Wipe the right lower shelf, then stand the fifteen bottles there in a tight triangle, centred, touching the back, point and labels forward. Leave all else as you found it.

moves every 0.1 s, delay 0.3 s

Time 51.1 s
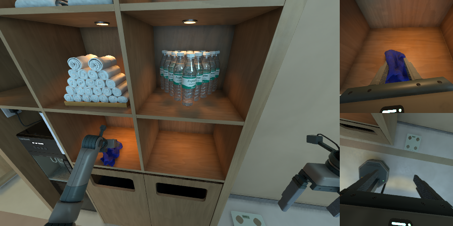C529 R599610298501600500599499489128e653517237 L401648412495571570600500507053e398643291 E506529

L519489434496506500500
L521492431496507500500
L521493431496507500500
L520493434496507500500e495511472
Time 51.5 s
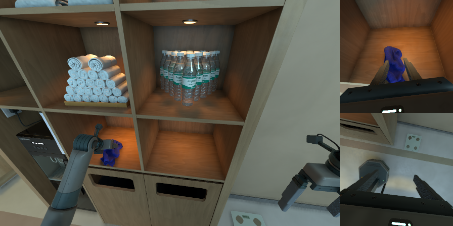C529 R599610298501600500599499489128e653517237 L406639395498573569600500502053e394645284 E506529

L517494443496506499500
L513496455
L509498470497503500500
L505499483
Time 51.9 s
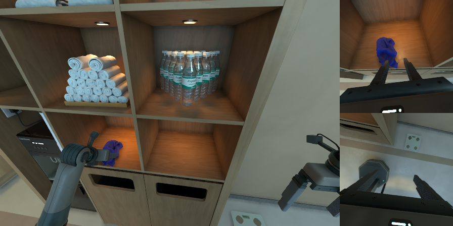C529 R599609298501600500599499489128e653517238 L412637376502575566600501496053e392647277 E506529

hold
hold
hold
hold
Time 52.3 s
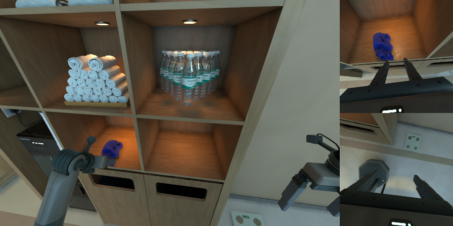C529 R599609298501600500599499489128e653517238 L415636367504577564600500493053e392649272 E506529

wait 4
L507499497500502500500
L518499495500503500500e496497502
L536499492500507500500e486490506
L552499491499509500500e486488512
L564499491499512500500e492487520
